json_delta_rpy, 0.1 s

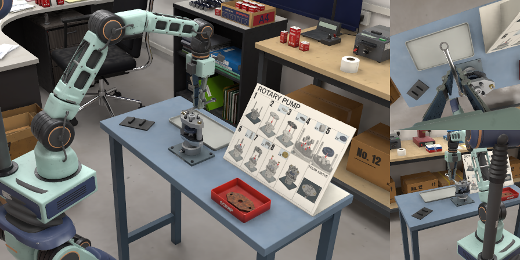R 555 -179 171, 0 2 -100, -26 -97 -2, 15. Base. Camera -783 -1146 981, 70 52 -49, 60 -80 2

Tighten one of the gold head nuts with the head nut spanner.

{"arm": {"position": {"x": -1.6, "y": -3.8, "z": 0.0}, "rotation": {"roll": 0.1, "pitch": 0.0, "yaw": -3.3}, "grip": 0.00}}
